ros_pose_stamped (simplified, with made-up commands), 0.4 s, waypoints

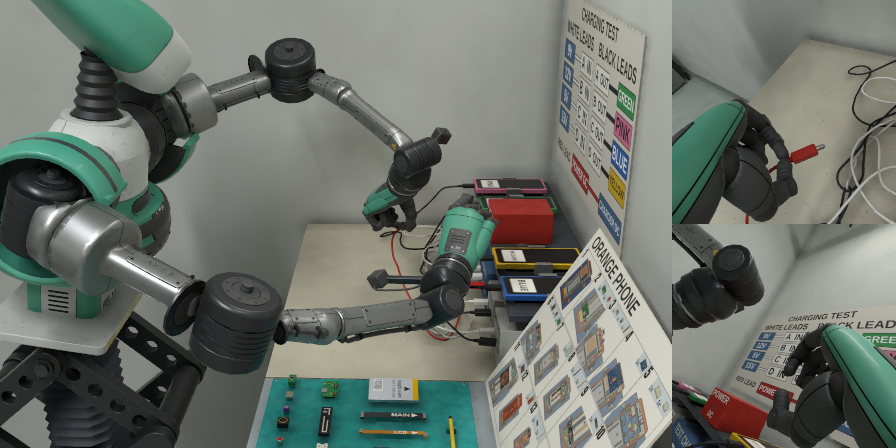R 615 95 209, 31 90 -30, 13 27 95, 7, tips 17 31 106, 18 63 107, 6 43 74, -10 40 66, -21 39 60. L 501 283 126, 25 26 -93, 82 -57 6, 0, tips 17 -38 107, 19 -53 109, 6 -45 63, -10 -43 56, -22 -42 51. Base. Camera 503 -1185 714, -8 93 -36, 100 8 -2
right_pose: {position: {x: 0.6146, y: 0.0949, z: 0.2094}, orientation: {x: 0.147, y: 0.793, z: 0.584, w: 0.085}}
right_gripper: {position: 0.0065}
right_thumb: {thumb_x: 0.0175, thumb_y: 0.0314, thumb_z: 0.1064}
right_index: {index_x: 0.0178, index_y: 0.0627, index_z: 0.1074}
right_middle: {middle_x: 0.0063, middle_y: 0.0433, middle_z: 0.0743}
right_ring: {ring_x: -0.0096, ring_y: 0.0402, ring_z: 0.0664}
right_little: {little_x: -0.0208, little_y: 0.0391, little_z: 0.0597}
left_pose: {position: {x: 0.5013, y: 0.2826, z: 0.1260}, orientation: {x: -0.870, y: -0.457, z: -0.174, w: 0.059}}
left_gripper: {position: 0.0000}
left_thumb: {thumb_x: 0.0174, thumb_y: -0.0380, thumb_z: 0.1067}
left_index: {index_x: 0.0189, index_y: -0.0526, index_z: 0.1088}
left_middle: {middle_x: 0.0064, middle_y: -0.0450, middle_z: 0.0628}
left_ring: {ring_x: -0.0100, ring_y: -0.0432, ring_z: 0.0556}
left_little: {little_x: -0.0219, little_y: -0.0419, little_z: 0.0511}
base: {forward: 0.0000, left: 0.0000, turn_left: 0.000}

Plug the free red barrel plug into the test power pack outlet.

right_pose: {position: {x: 0.6150, y: 0.0948, z: 0.2101}, orientation: {x: 0.148, y: 0.793, z: 0.584, w: 0.086}}
right_index: {index_x: 0.0174, index_y: 0.0621, index_z: 0.1076}
right_middle: {middle_x: 0.0062, middle_y: 0.0434, middle_z: 0.0749}
right_ring: {ring_x: -0.0097, ring_y: 0.0395, ring_z: 0.0660}
right_little: {little_x: -0.0206, little_y: 0.0391, little_z: 0.0597}
left_pose: {position: {x: 0.5573, y: 0.2992, z: 0.1314}, orientation: {x: -0.959, y: -0.198, z: -0.203, w: 0.003}}
left_thumb: {thumb_x: 0.0205, thumb_y: -0.0588, thumb_z: 0.0924}
left_index: {index_x: 0.0239, index_y: -0.0327, index_z: 0.0926}
left_middle: {middle_x: 0.0064, middle_y: -0.0443, middle_z: 0.0625}
left_ring: {ring_x: -0.0101, ring_y: -0.0434, ring_z: 0.0554}
left_little: {little_x: -0.0215, little_y: -0.0419, little_z: 0.0511}
base: {forward: 0.0001, left: 0.0000, turn_left: 0.000}
